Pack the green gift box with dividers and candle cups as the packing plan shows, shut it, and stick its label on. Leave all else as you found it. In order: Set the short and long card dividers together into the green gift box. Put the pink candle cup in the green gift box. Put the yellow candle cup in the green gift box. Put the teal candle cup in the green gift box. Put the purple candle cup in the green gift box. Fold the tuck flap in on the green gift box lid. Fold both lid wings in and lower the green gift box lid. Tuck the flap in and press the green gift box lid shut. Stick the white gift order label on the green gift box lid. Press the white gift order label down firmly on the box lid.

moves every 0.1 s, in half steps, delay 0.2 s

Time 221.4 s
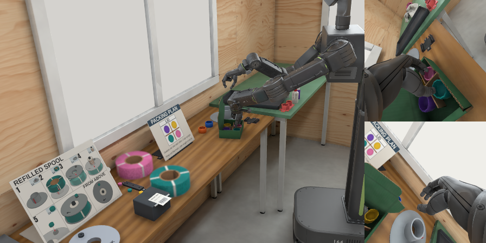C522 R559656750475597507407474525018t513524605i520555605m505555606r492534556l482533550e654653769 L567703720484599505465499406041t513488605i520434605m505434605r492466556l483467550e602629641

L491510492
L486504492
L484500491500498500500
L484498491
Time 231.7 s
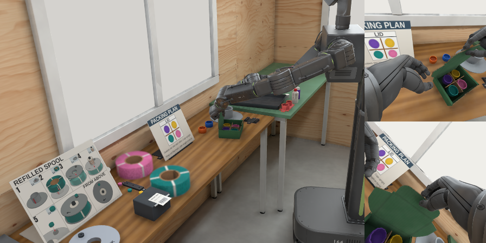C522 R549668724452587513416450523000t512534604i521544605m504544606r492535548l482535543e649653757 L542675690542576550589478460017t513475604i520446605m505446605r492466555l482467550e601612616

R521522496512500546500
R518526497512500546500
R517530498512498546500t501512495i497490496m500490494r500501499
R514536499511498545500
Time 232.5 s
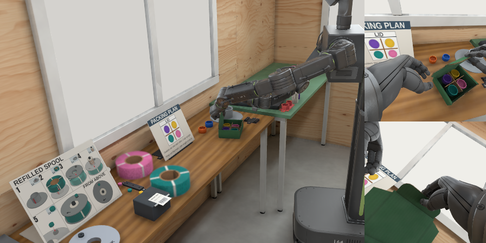C522 R554671723416550523452413513000t513538603i521548606m507547606r492536547l482535543e660661758 L542675690541576550589478460017t513475604i520446605m505446605r492466555l482467550e601612616

R502532501508498526500
R503520502504498516500t502513495i498491497m500490496
hold
hold
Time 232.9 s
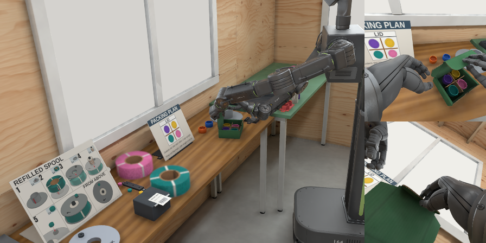C522 R554677723409533525468405508000t513535604i520546606m505547606r492536547l482535543e658660754 L542675690542576550589478460017t513475604i520446605m505446605r492466555l482467550e601612616

hold
Rt501515494m498490496
hold
Rt500511496i498494498m499492497
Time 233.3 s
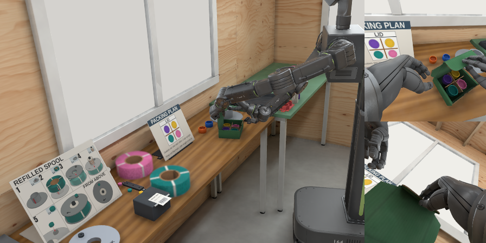C522 R554677723408530524471404507000t513535604i520547606m506547606r492536547l482535543e657660754 L542675690542576550589478460017t513475604i520446605m505446605r492466555l482467550e601612616

R498502503498502492500t501504499i500498499m500497499
R498496503496502484500t501499500i501500500m501500500
R498488503492502477500t501498500i500501500m500501500
R498480503493500473500t500498500i499501500m500502500
R498476503493500468500t500497499i499501499m500502499
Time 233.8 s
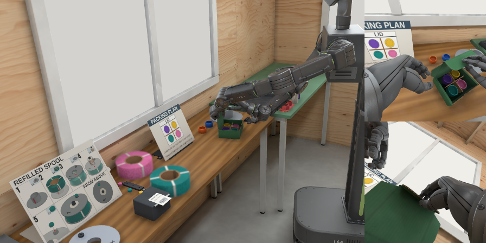C522 R554677723409534524467406509003t513534604i521549607m507549607r492536547l482535543e658660754 L542675690542576550589478460017t513475604i520446605m505446605r492466555l482467550e601612616

R495472504491500467500t500494500i500505499m500505499r500499501l500500501
R494472503491500467500t500493501i499506499m499506499r500497503l500499503
R493474505492500470500t499494501i499505499m499505499r500499505
R494478503493500473500i499501499m499501499r500499504l500499504
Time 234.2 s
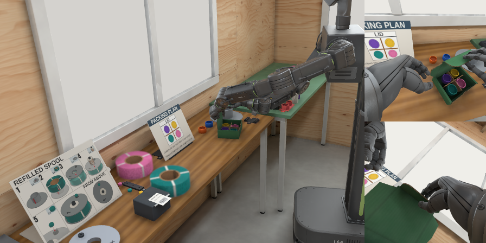C522 R553674723416550523452413513012t513529604i521553606m507553606r492535548l482535544e660661756 L542675690542576550589478460017t513475604i520446605m505446605r492466555l482467550e601612616

R496480502494498478500i500498500m500498500
R497486501495498485500m500498500r500500502l501499503
Rr500500502
R502496501499500497500
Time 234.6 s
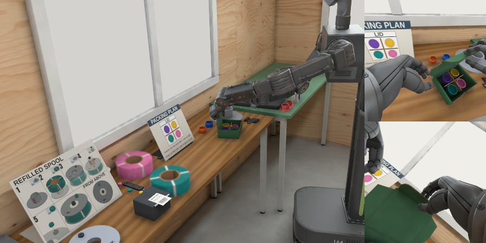C522 R552671723424562520440422516018t512525605i520555605m506555605r492533552l482533548e660661756 L542675690542576550589478460017t513475604i520446605m505446605r492466555l482467550e601612616

Rr500500502l500500501
hold
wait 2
R517486498e503498511
R532474500498500496500
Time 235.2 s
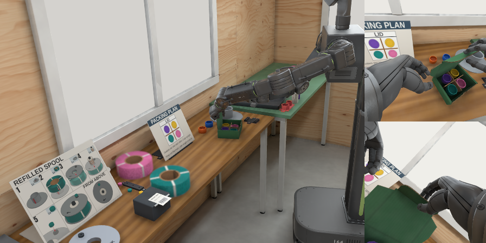C522 R552671723426564520438423516017t512525605i520554605m506555605r492534555l482533550e660661757 L542675690542576550589478460017t513475604i520446605m505446605r492466555l482467550e601612616

R540468514490496490500
R541472533481492480500
R536480550475488472500
R530488561471484467500
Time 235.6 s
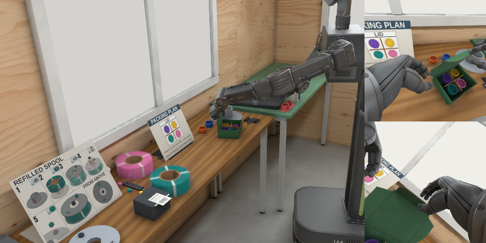C522 R555668723427566519437425517017t512525605i520554605m506555605r492534555l482533550e662661759 L542675690542576550589478460017t513475604i520446605m505446605r492466555l482467550e601612616

R524492567467484465500
R521494568467484465500
R518494568467484465500e503460587
R518496566467484465500e499452585
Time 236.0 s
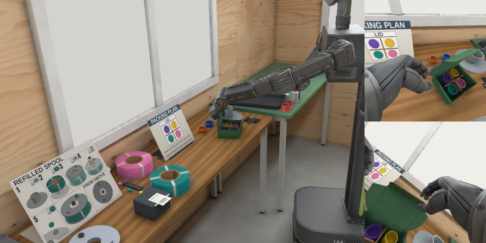C522 R560666731438579503424439523017t512525605i520554605m506555605r492534555l482533550e666660770 L542675690542576550589478460017t513475604i520446605m505446605r492466555l482467550e601612616

R512500563466484462500
R506504561466484462500
R498508556466484462500
R492510553465484464500
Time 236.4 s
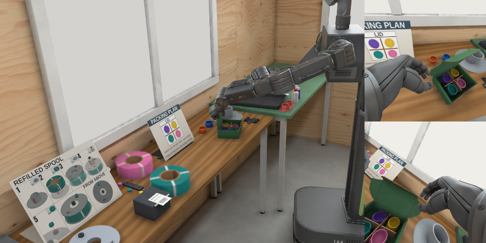C522 R563667741455588483412459525017t512525605i520554605m506555605r492534555l482533550e666654783 L542675690542576550589478460017t513475604i520446605m505446605r492466555l482467550e601612616

R485512549465486464500
R479516545465486464500
R473520540465486464500
R467522537467484465500
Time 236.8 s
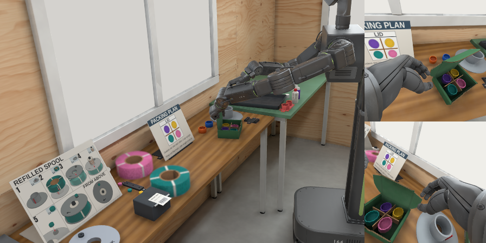C522 R563669749475590464404483522017t512525605i520554605m506555605r492534555l482533550e664646791 L542675690542576550589478460017t513475604i520446605m505446605r492466555l482467550e601612616

R462524534467484465500
R461524528468486468500
R465520521474488473500
R474516513480492479500
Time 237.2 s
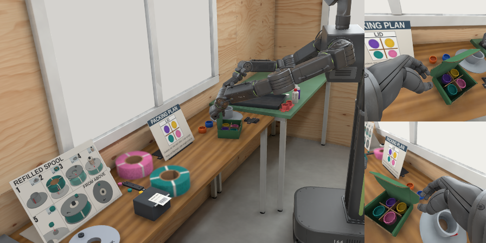C522 R559673755497585447401506515017t512525605i520554605m506555605r492534555l482533550e657640791 L542675690542576550589478460017t513475604i520446605m505446605r492466555l482467550e601612616

hold
R495504504494498494500
hold
R502498501
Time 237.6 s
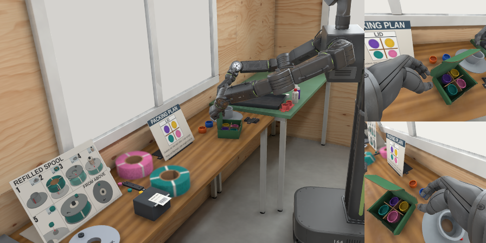C522 R554676758511577437402520508017t512525605i520554605m506555605r492534555l482533550e647636786 L542675690542576550589478460017t513475604i520446605m505446605r492466555l482467550e601612616

hold
hold
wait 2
R503500499
hold
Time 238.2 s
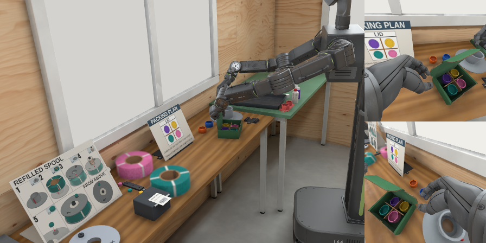C522 R554676758511576436403521508017t512525605i520554605m506555605r492534555l482533550e647636785 L542675690542576550589478460017t513475604i520446605m505446605r492466555l482467550e601612616

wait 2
R499506490 L493506512
R492512482 L483512525501502503500
R488520472502502501500 L475522539
R487524467 L475526548501502503500
R488526465 L485530547501502503500
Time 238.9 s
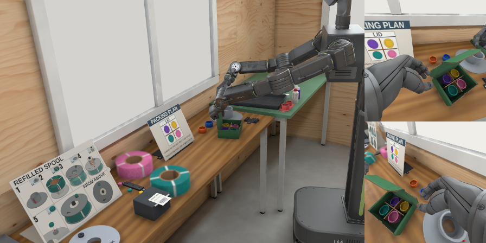C522 R553677757511576436403521508017t512525605i520554605m506555605r492534555l482533550e646636784 L541676692542576550589478460017t513475604i520446605m505446605r492466555l482467550e600613618

R490526464 L496528544
R495522469499500502500 L506528538
R495518472 L508524535
R499512481 L508516523
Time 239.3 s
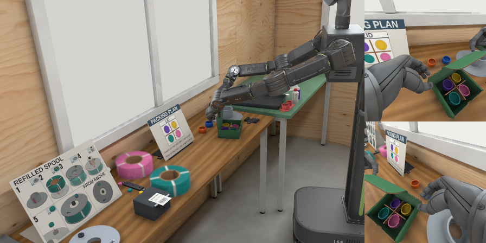C522 R550681752511576436403521508017t512525605i520554605m506555605r492534555l482533550e644637780 L537681699542576550588479458017t513475604i520446605m505446605r492466555l482467550e599617628

hold
hold
L503498502
R503498499
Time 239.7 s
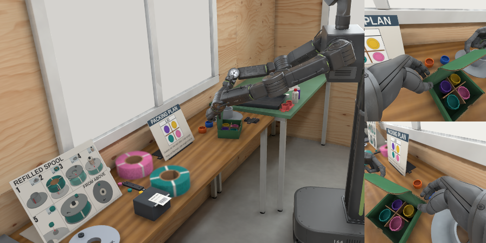C522 R550684748510576436402520508017t512525605i520554605m506555605r492534555l482533550e643638777 L538684703541576550588479458017t513475604i520446605m505446605r492466555l482467550e599620632

hold
Rt500504500i500497500m500498500 Lt500498500i500502500m500503500
Rt500506500i500495500m500495500 Lt500495500i500504500m500506500
R503498499t500506500i500494500 Li500504500
Rt500506500i500494500m500495500 Lt500496500i500504500m500506499
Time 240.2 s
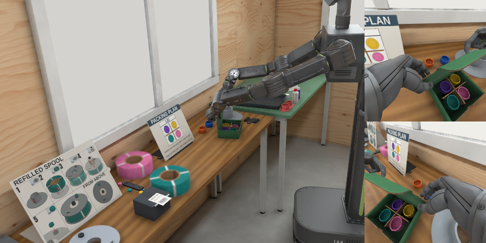C522 R550684748510576436402520508016t512525605i520553605m506554605r492534555l482533550e643638777 L538684703541576550589479458016t513475604i520446605m505447606r492466555l482467550e599620632

Rt500506500i500494500m500495500 Lt500496500i500504500m500506500
Rt500506499i500494499m500495500 Lt500496500i500504500m500505500
Rt500501499i500498499m500495500 Lt500496500i500505500m500501500
Rt500506498i499497499m499499499 Lt500501500i500505500
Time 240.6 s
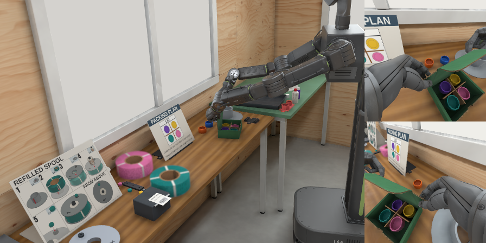C522 R550684748510576436402520508002t513532605i520546606m506548605r492534555l482533550e643638777 L538684703541576550589479458004t513469604i520452605m506454605r492466555l482467550e599620632

Rt501513496i498494498m499497498r500500499l500500499 Lt500496499i500501500m500504499
Rt502520493i498491497m499494497r500500497l501500498 Lt500489496i499503498m499507497r500500499l500500499
Rt502520492i498490496m500492496 Lt501482493i498505497m499509496r500500497l501500498
Ri497489495r500500498l501500498 Lt502481492i498507497m499509495
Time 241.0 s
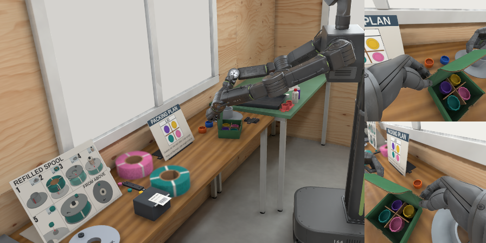C522 R550684748510576436402520508000t512533605i520545606m505546605r492534555l482533550e643638777 L538684703541576550589479458002t513470605i520455606m506455606r492466555l482467550e599620632

Rr500500498l500500498 Lm499510495r500500497l501500498
Rr500500498l500500498 Li499507497l500500498
Lr500500498l500500498
Rm498492496r500500498l500500498 Lr500500498l500500498
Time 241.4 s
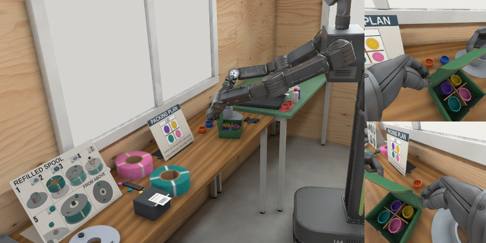C522 R550684748510576436402520508000t512535605i520545606m506546605r492533551l483533547e643638777 L538684703541576550589479458000t513467604i519456605m506456606r492466552l483467548e599620632

hold
Lr500500498l500499498
Ri498490496r500501498l500501499
hold
Li498506497m498510494r500499499l500499499
hold
Rr499501499l500501499 L504496498
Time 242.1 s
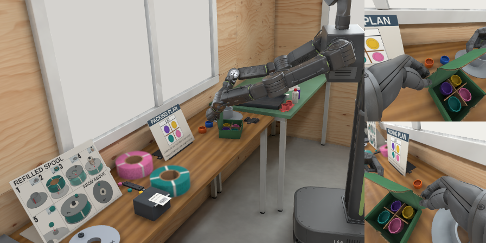C522 R550684748510576436402520508000t512535605i520545606m505546605r492534548l482534544e643638777 L538684703541576550589479458000t513467604i520456605m506456606r492467549l482466544e599620632

hold
Lr499499499l500499499
hold
hold
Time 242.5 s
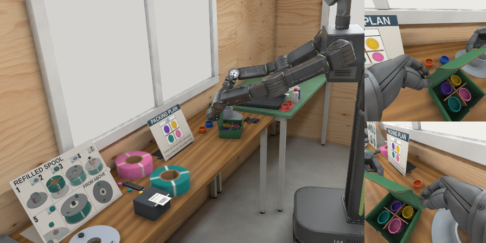C522 R550684748510576436402520508000t512535605i520545606m505546605r491535547l482535543e643638777 L538684703541576550589480458000t513467604i519456604m503457605r492465548l482465543e599620632

hold
Le504516505
Le511532504
Lt501483493r500499500e515542506
Le518548508
Le520548514
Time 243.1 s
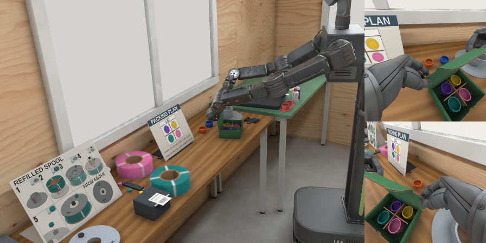C522 R550684748510576436402520508000t512535605i520545606m505546605r491535547l482535543e643638777 L538684703541576550588480458000t513467604i519456604m503457605r491465547l482464543e600621632

Le521548516
Le522548522
Le522546526
R504498500500504500500 L504500498500494500500e521542519
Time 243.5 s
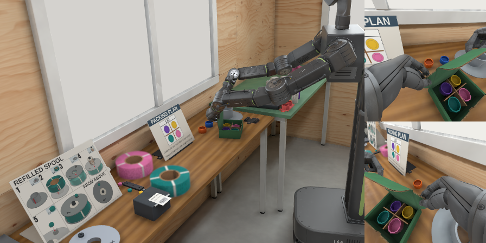C522 R550684748510576436402520508000t512535605i520545606m505546605r491535547l482535543e643638777 L538684703541576550588480458000t512467604i519456604m503457605r491464547l482464543e603629633

R507498500500512500500 L506500497500488500500
R510498499502522501500 L509498496501478503500
R514498499501530503500 L512498495501470503500
R516500496501538503500 L515498495501462503500
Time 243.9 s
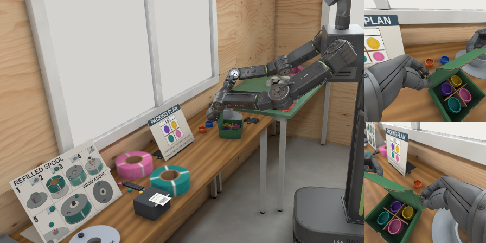C522 R550684748509576436403520510000t512535605i520545606m505546605r491535547l482535543e643638778 L538684703540576551589479460000t512467604i519456604m503457605r491464547l482464543e606636634

R519500495498544503500 L519498495502456501500
R520500493498546503500 L521500496503452502500
R520500493498548503500e540528511 L523500497503452502500t501483493m501511494
R520502493498550503500t501518493m500491495r500501500 L522500499504452505500
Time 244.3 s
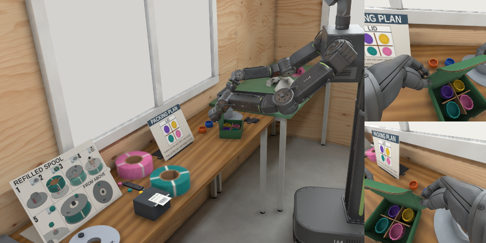C522 R551684747496577436406519528000t512535605i520545606m505546605r491535547l482535543e650642781 L539684703529577557595481477000t512467604i519456604m503456605r491464547l482464543e610639628

R521502491497550505500 L523502500505452503500i499505498m502512493
R520504489497550505500 L522502501505450503500
R519504488497550505500 L523504504505450503500
R518506485496550507500t503517493m498488494 L524504507507450504500
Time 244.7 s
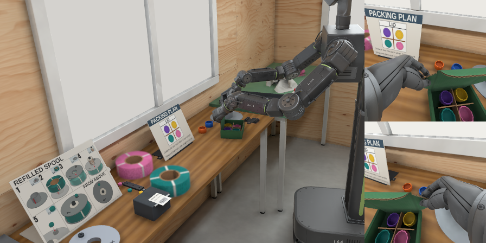C522 R553684747478576439416517552000t511535605i519544605m506547605r491536547l482535543e656647782 L542684702512576564598483502000t510467604i519458604m502456606r491464547l482464543e615644623

R518506485496550507500 L524506507507450504500
R519508483494550506500 L525506510510450503500t504483493i500502499
R517510482493550505500t506517493i499493497m501488494 L525508512510450503500
R516510479492550507500 L524508514511450502500e539540541
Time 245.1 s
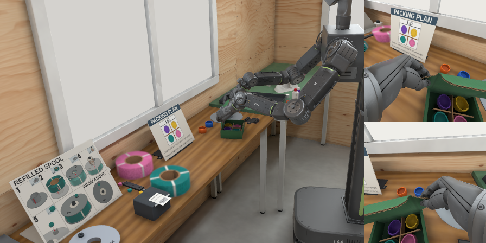C522 R556684745460574446432515572000t509536604i519543605m504548606r491536547l482535543e661654777 L544684702492574566595484528000t509467604i519458604m503455606r491464547l482464543e621650623

R516510477491550508500 L526508515512450503500e537536544
R514510476488550509500t505516494m498486493e511528437 L525510517515452502500t505484494i499504499
R513510473486548508500 L525510517517452503500
R513512473485546510500 L525512517518454501500
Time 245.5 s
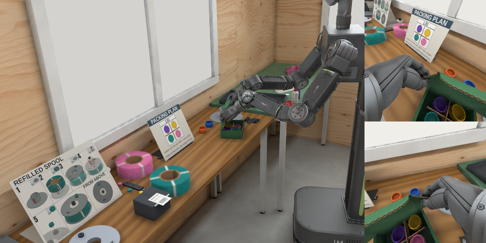C522 R558684744444570456453516587000t511537604i521544605m507549605r491536547l482535543e664660769 L547684702473571565584484552000t510466604i519457604m503455606r491464547l482464543e627657628

R512512472482546511500 L524512518521456500500i498506497m501514493
R511514474480544514500 L524514518524458502500
R512516475479544516500 L523516520526458503500
R514520476481538521500t503517492i497490496m496489495 L526520519527462509500t501483493m499512494
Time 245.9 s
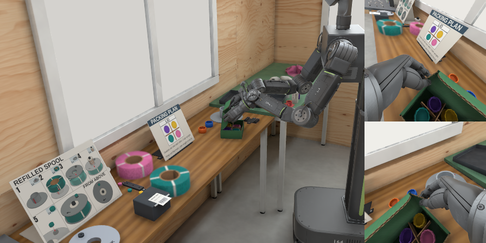C522 R560685741430564468475521595000t513536605i521545606m508547605r491536547l482535543e666663759 L550685703455565562568480570000t512467604i519456605m504455605r491464547l482464543e634662635

R518526476484532528500 L529524517528470516500
R524536479492522534500 L531534514526480527500e551520511
R527544481499510541500 L534544508522490534500t504483494i499505498m501516492e553520491
R527550485509500540500 L532550505515500539500
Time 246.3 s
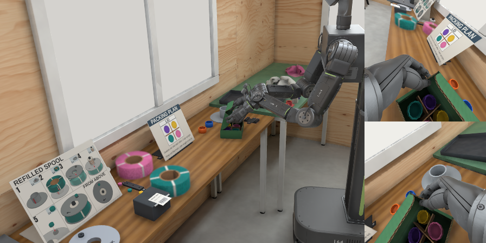C522 R562686739418553479494528596000t512535604i521545606m506548605r491536547l482535543e669666750 L553686704439554558553473581000t510467604i519456604m503453606r491464547l482464543e641666642

R525548489518494536500e536510509 L530550501503506539500
R520540493523492527500t505518493m499487493 L523540500494506534500t504484494m499515492
R515530497522494517500 L518528501489504524500m498516491
R508520498518494508500 L510518503489502515500
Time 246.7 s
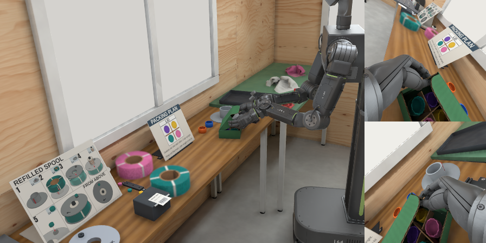C522 R565692738407535485492523597000t512535604i521544605m505548606r491536547l482535543e676669749 L557692704427535558554478581000t511466604i519456604m506453607r491464547l482464543e648668640

Lm502518489
Lm501516490
hold
L502504504499502497500t503483493m499515492
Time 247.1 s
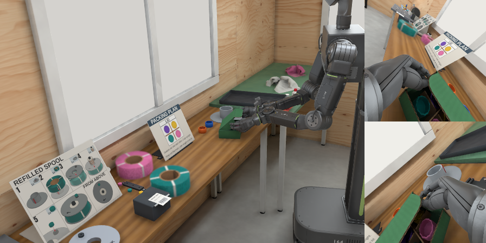C522 R567695738405529486489511599000t513534605i521544605m502546605r491536547l482535543e678669750 L558695703423529557556489582000t512467604i519456604m504454606r491464547l482464543e650669641

hold
hold
R500500500500500500500 Lm497513493
Rt502519492m502489494
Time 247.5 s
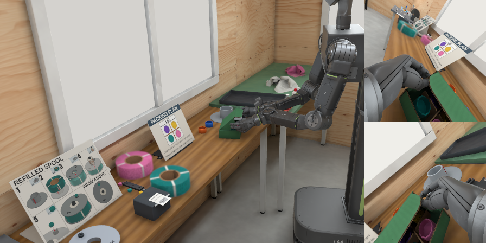C522 R567695738405528486488510599000t513534605i521544605m502546605r491536547l482535543e678669750 L558695703423529556556490582000t513467604i519456604m507454606r491464547l482464543e650669641

hold
hold
R502500501500500500500
Ri496490496m500491495
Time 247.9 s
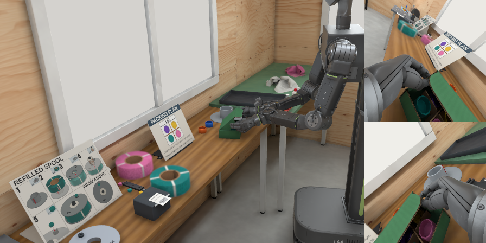C522 R567695738405528486488510599000t513534605i521544605m504546605r491536547l482535543e678669750 L558695703423530556556490582000t514467604i519456604m508454606r491464547l482464543e650669641

hold
Lt500483493m496514492
Rt501514495i498493497m499494497 Lt500485494i500504499m496513493
Rt500504499i500498499m499498499 Lt500487496i500502500m497512494
Rt500499500i501501500m500501500 Lt500489497m496511495
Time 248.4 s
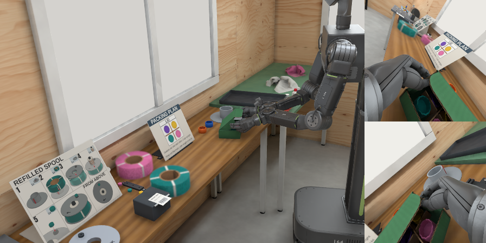C522 R567695738405528486489510599000t512533605i520544606m506546605r491536547l482535543e678669750 L558695703423530556556489582000t514467604i519456605m508454606r491464547l482464543e650669641

Rt500499500i500501500m500501500 Lt500490497i500501499m496510495
Rt500499500i500502500m500502500 Lt500491497
Rt500498500i500502500m500503500 Lt501492497m500509495
R500498500t500494499i500507500m500506500r500500501l500500501 Li500501500
Rt500492499i500508500m500507500r500500503 Lt501493498
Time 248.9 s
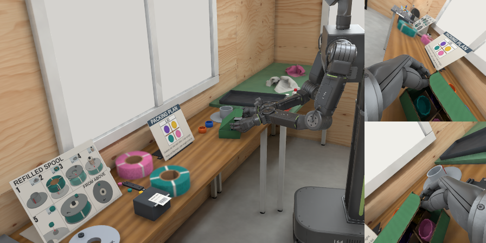C522 R567695738405528486489510599003t512531605i520546606m505548605r491536547l482535543e678669750 L558695703423530557556489582000t512468605i520455604m504454606r491464547l482464543e650669641

Rt500494500m500504501r500499503l500498504 Lt500493498m498508496l500501501
Rt500497500m500502500r500498505l500499503 Lr500500501
Rr500499503l501498503
Rr500501503l501499502
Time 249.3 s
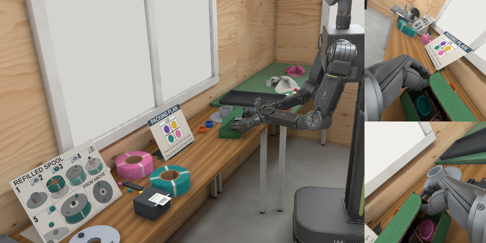C522 R567695738405528486489510599018t512524605i520554606m506554605r492535550l482533546e678669750 L558695703423530557556489582001t513468605i520455605m506455606r491464547l481465543e650669641

Ri499500500r500500502l501499502 Lt500493498
Rr500499502
Rr500500501l500500501
Rr500500501
Rl500501501
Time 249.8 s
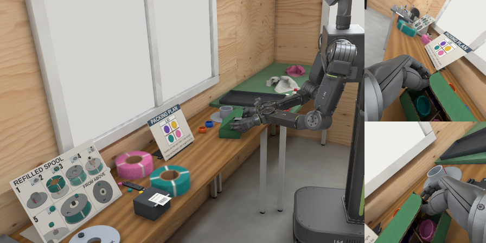C522 R567695738405528486488510599018t512524605i520555606m506555605r492534555l482532549e678669750 L558695703423530557556489582001t513468605i520455605m505455606r491464548l481465544e650669641

R505500499t500497500i500503500m500503501
R522506494499500497500t500496500i500504500m500505501
R541508493499498497500t500496500m500504500
R559504506500494496500
R567494525504488493500
R561478547507478488500
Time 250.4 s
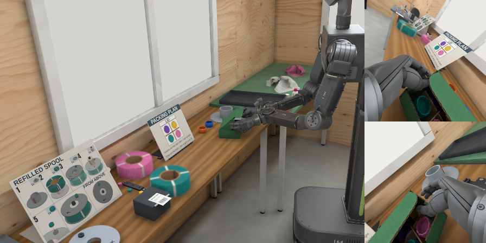C522 R571696737405529485488511599026t512520605i520558606m506559605r492534555l482533550e680669750 L558695703423530557556489582001t513468605i520455605m505455606r491464548l481465544e650669641

R546464556510468483500e554484607
R525456549513462477500
R509454533514458476500
R495456516516456477500
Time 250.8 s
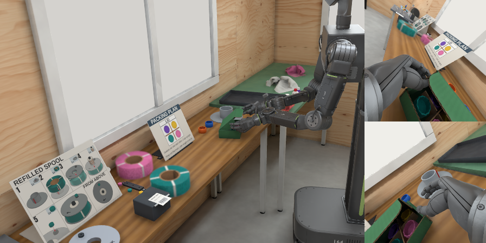C522 R580693744410537476477508597027t512519605i520559606m506559605r492534555l482533550e691670760 L558695703423530557557489582001t513468605i520455605m505455606r491464548l481465544e650669641

R488458505516456477500
R483460497514456476500
R481460493514456476500e446446582
R479460492515456474500
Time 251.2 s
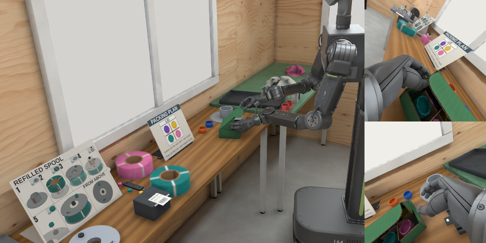C522 R580687746424550460456505590027t512519605i520559606m506559605r492534555l482533550e690664776 L558695704423530557556489582001t513468605i520455605m505455606r491464548l481465544e650669641

R480462491515456474500
R478462490515456474500
R477464487515456474500
R476466486515456474500
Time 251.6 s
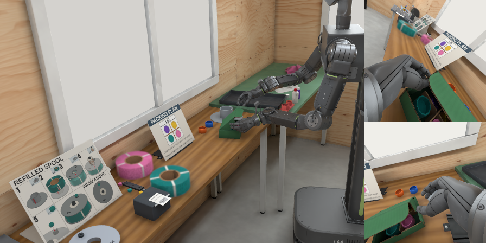C522 R577682744442563449437506578027t512519605i520559606m506559605r492534555l482533550e681656788 L558695704423530557556489582001t513468605i520455605m505455606r491464548l481465544e650669641

R474468481514456476500
R475472476512456475500
R471476470512456475500
R468484459515456474500
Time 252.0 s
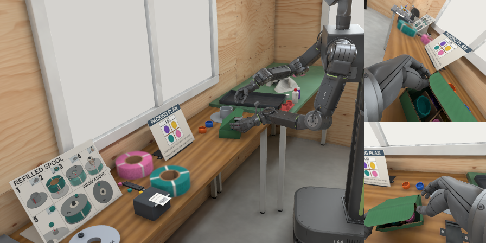C522 R573677742465574443422510561027t512519605i520559606m506559605r492534555l482533550e671647795 L558695704423530557556489582001t513468605i520455605m505455606r491464548l481465544e650669641

R465492448515456474500
R464506431514458476500e410464453
R463516423513462477500
R468518426510468483500
